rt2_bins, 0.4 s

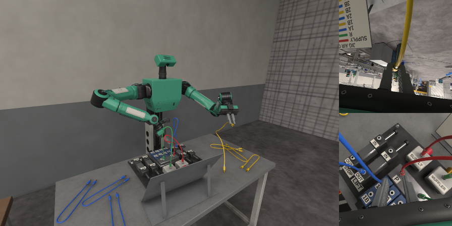R 459 -192 167, 33 47 -82, 85 -52 5, 28. L 796 50 371, 65 -43 -62, 56 83 0, 13. Base. Camera 1347 -788 706, -79 53 -29, 56 83 1

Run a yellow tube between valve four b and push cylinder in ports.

0 128 128 128 128 128 128 189 126 130 161 127 129 130 255 128 128 128
